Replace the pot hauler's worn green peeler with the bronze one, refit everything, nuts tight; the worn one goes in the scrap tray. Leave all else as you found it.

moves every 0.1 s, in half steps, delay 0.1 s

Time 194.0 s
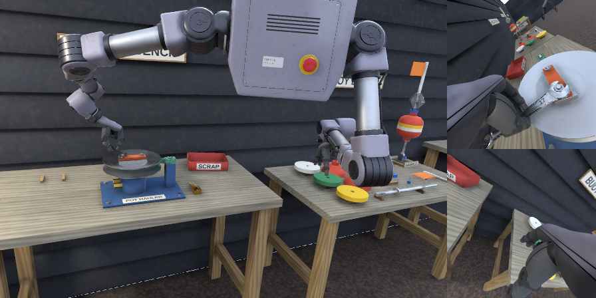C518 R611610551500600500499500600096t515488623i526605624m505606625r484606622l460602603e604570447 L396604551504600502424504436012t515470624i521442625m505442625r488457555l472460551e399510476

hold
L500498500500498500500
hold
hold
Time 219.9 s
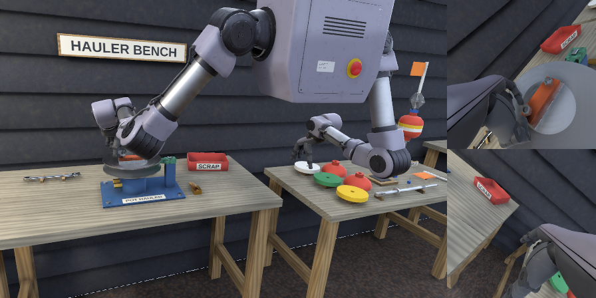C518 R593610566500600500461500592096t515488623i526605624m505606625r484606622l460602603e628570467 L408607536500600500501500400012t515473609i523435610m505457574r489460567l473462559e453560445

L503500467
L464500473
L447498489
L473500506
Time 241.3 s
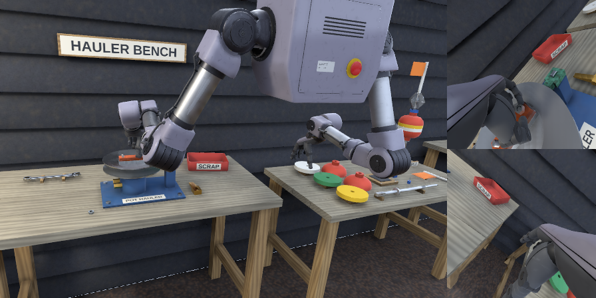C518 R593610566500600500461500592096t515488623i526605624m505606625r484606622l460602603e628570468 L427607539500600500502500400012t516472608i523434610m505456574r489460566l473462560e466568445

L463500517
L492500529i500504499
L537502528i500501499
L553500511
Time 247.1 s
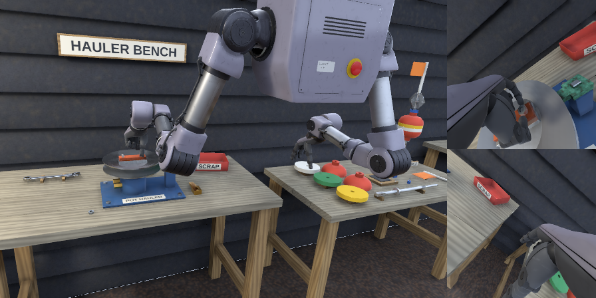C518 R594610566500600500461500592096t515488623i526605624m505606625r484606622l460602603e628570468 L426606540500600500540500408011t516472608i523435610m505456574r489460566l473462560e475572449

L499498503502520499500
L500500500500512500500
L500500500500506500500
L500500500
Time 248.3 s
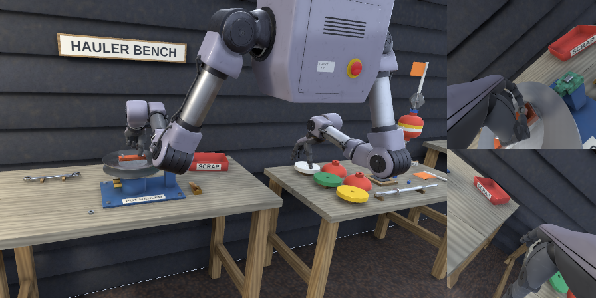C518 R593610566500600500461500592096t515488623i526605624m505606625r484606622l460602603e628570468 L426606541500600500527500404005t515469609i522440610m505456574r489460566l473462560e471570448

Lt501493497i499508496
L500500500500502500500t501496499i500504498m500500497r500500497l500500497
L500500500500514500500t501495499i500505498m500500497r500500497
L500500500500530500500i500506498m500500497r500500497l500500498
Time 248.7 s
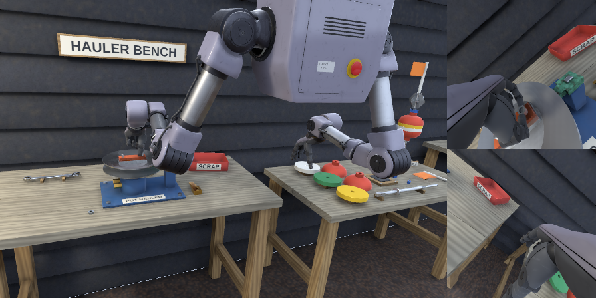C518 R593610566500600500461500592096t515488623i526605624m505606625r484606622l460602603e628570468 L426606541500600500527500404004t515468607i522441609m505456571r489460563l473462557e471570448

L500500500500538500500m500500497r500500497l500500498
L500500500500538500500m500500497r500499497l500499498
L500500500500534500500t501494497i499507496m500500497l500499498
L500500500500526500500t501493497i499508496m500500497r500499498l500499498
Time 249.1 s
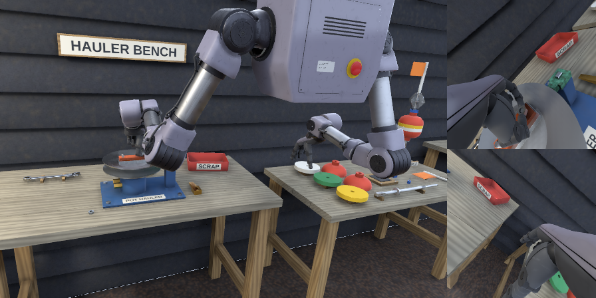C518 R593610566500600500461500592096t515488623i526605624m505606625r484606622l460602603e628570468 L426606541500600500503500400004t515468608i522441610m505456567r488459559l473462554e465568448

L500500500500502500500m500500497r500499498l500499498
L499498498500478500500m500499498
L501498497502464499500
L500498496500460500500
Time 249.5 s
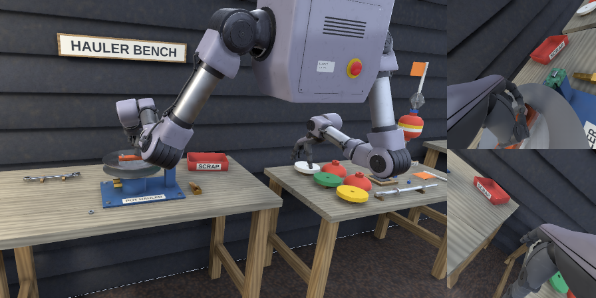C518 R594610566500600500461500592096t515488623i526605624m505606625r484606622l460602603e628570468 L426606541499600500499500400004t515468608i522441610m505456563r488458557l472461551e465567448

L498498497500462500500
L498498497500462500500
L498496497500464500500
L498496497498468501500
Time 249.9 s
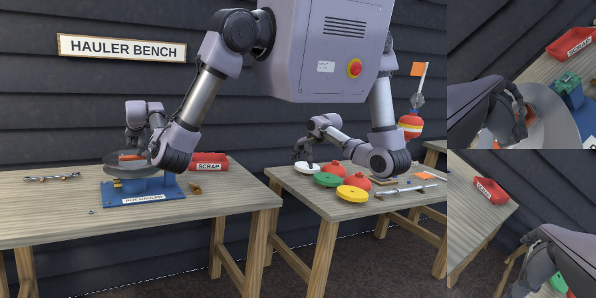C518 R594610566500600500461500592096t515488623i526605624m505606625r484606622l460602603e628570467 L426606541500600500527500404004t513467608i522441610m505455563r488458556l472461551e471570448

L498496497498474501500t505494497r500499499l500499499
L501496497500482500500
L502498499500484500500
L502500499500482500500
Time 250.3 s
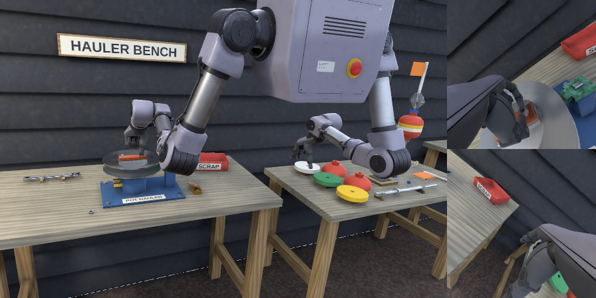C518 R593610566500600500461500592096t515488623i526605624m505606625r484606622l460602603e628570468 L426606541500600500544500410004t516468608i522441610m505455563r488457556l472460551e476572450

L502498499500478500500
L502496499500478500500
L500492500500486500500
L500490500
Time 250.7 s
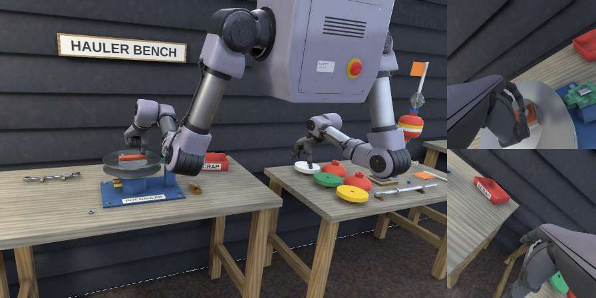C518 R593610566500600500461500592096t515488623i526605624m505606625r484606622l460602603e628570468 L426605540500600500557500417004t516468608i522441610m505455563r488457555l472460550e479573451

L500486500
L500482500
L500488500
L500494500
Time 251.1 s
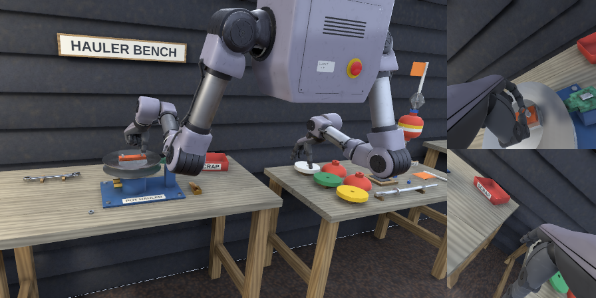C518 R593610566500600500461500592096t515488623i526605624m505606625r484606622l460602603e628570467 L426603540500600500558500419004t516468607i522441610m505455563r488457555l472460550e479573452

L500498500
hold
hold
hold
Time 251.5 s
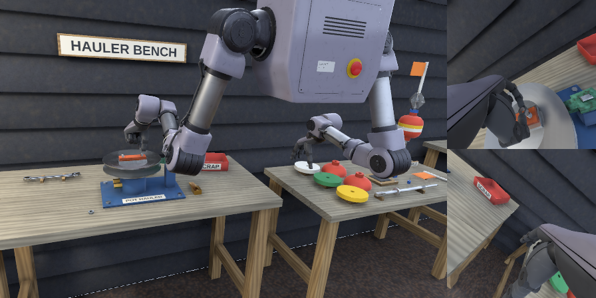C518 R593610566500600500461500592096t515488623i526605624m505606625r484606622l460602603e628570468 L426601540500600500558500419004t516468607i522441610m505455563r488457555l472460550e479573452

L484492479
L466486455500504500500
L444488429498506501500
L434496416500506500500
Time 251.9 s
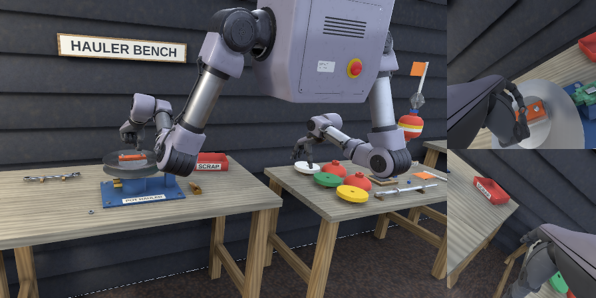C518 R594610566500600500461500592096t515488623i526605624m505606625r484606622l460602603e628570468 L421600535500600500557500418004t516468607i522441610m505455563r488457555l472460550e474571447

L430500410500508500500
L430502407500508500500
L430510410500508500500
L431520411502508499500
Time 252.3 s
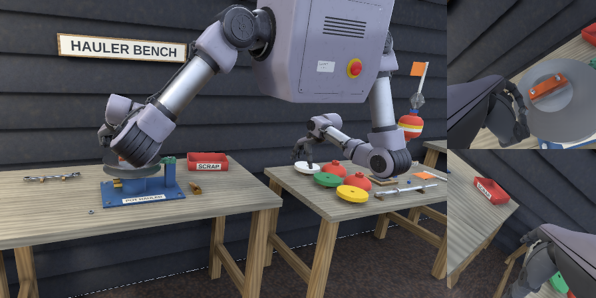C518 R593610566500600500461500592096t515488623i526605624m505606625r484606622l460602603e628570468 L407600516500600499553500415004t516468607i522442610m505455563r488457555l472460550e454556423

L435534418502508499500
L439548420500510500500
L447568429500510500500
L454582439500508500500
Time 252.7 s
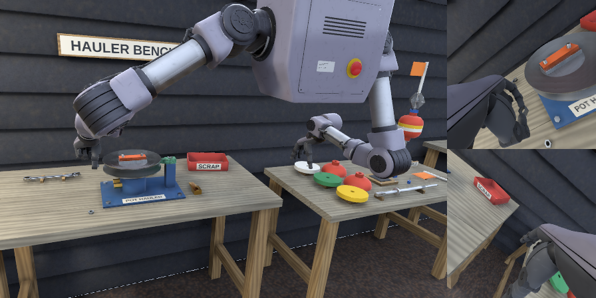C518 R593610566500600500461500592096t515488623i526605624m505606625r484606622l460602603e628570468 L394608499500600500547500412004t516468607i522442610m505455563r488457555l472460550e441534409

L462594453500508500500
L468602461500508500500
L473602465500508500500
L477598468499506503500
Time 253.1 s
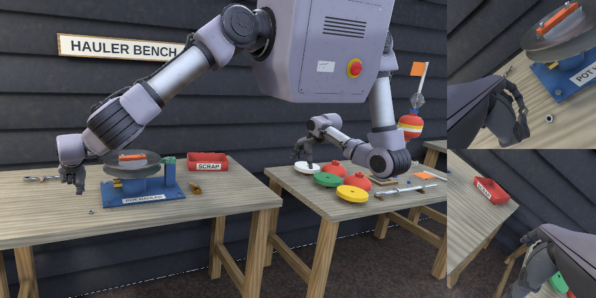C518 R593610566500600500461500592096t515488623i526605624m505606625r484606622l460602603e628570467 L386628490501600500542500409004t516468607i522442610m505455563r488457555l472460550e446543413

L483584478499506503500
L490570485t501493498i500508495
L494544494
L498528497
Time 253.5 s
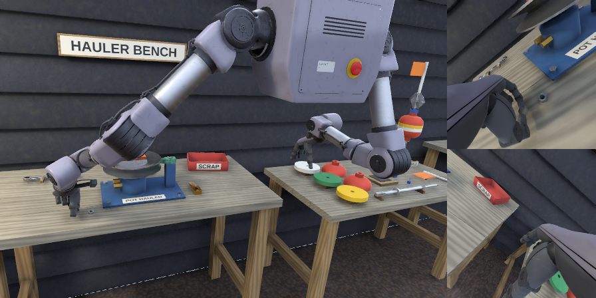C518 R594610566500600500461500592096t515488623i526605624m505606625r484606622l460602603e628570467 L384643486500600501539501408004t516468608i522442610m505455563r488457555l472460550e449552424

L500512500
L500504500
hold
hold
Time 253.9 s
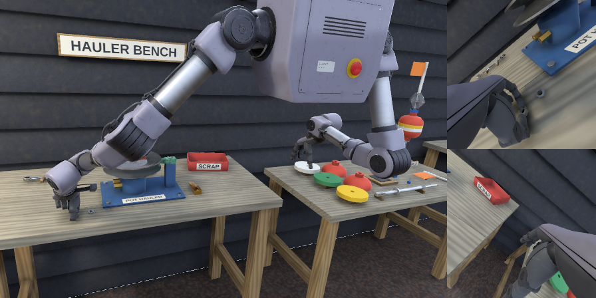C518 R593610566500600500461500592096t515488623i526605624m505606625r484606622l460602603e628570467 L383646485500600500539500408004t516468608i522442609m505455563r488457555l472460550e450554428

Lt501495498i500506497
Lt500498499i500502499
Lt500501500i500499500
hold
Lt500501500i500499500
